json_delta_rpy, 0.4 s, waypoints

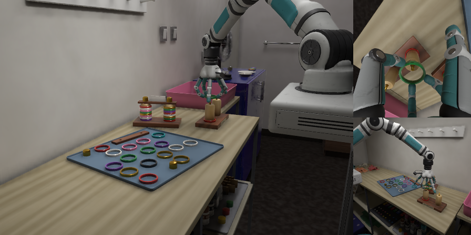R 543 -405 143, -1 0 -100, 100 -4 -1, 54, tips 0 -36 138, 101 -32 139, 21 28 136, -20 28 136, -105 -34 136. Base. Camera 36 965 443, 43 -86 -27, -89 -45 0

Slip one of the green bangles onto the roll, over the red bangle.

{"arm": {"position": {"x": 2.0, "y": -0.8, "z": -44.9}, "grip": 0.25, "thumb": {"thumb_x": 0.0, "thumb_y": 3.5, "thumb_z": -1.8}, "index": {"index_x": 0.6, "index_y": -0.1, "index_z": -0.5}, "middle": {"middle_x": -1.5, "middle_y": -2.2, "middle_z": -0.7}, "ring": {"ring_x": 1.8, "ring_y": -2.7, "ring_z": -1.3}, "little": {"little_x": -0.8, "little_y": 0.0, "little_z": -1.2}}, "base": {"forward": 0.0, "left": -0.1, "turn_left": 0.0}}
